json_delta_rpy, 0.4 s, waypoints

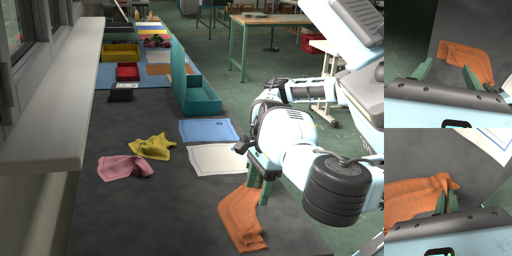R 404 -144 16, 3 3 -100, -55 -83 -4, 6. L 442 135 160, 13 3 -99, 32 -95 1, 75. Base. Camera 553 1015 710, 6 -92 -40, -100 -7 2

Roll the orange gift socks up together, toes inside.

{"right": {"position": {"x": -0.4, "y": -0.9, "z": -3.1}, "rotation": {"roll": -0.2, "pitch": 0.2, "yaw": 0.0}}, "left": {"position": {"x": 24.4, "y": -27.5, "z": 3.6}, "rotation": {"roll": -7.0, "pitch": -6.0, "yaw": -5.3}}, "base": {"forward": 0.1, "left": -0.1, "turn_left": 0.0}}
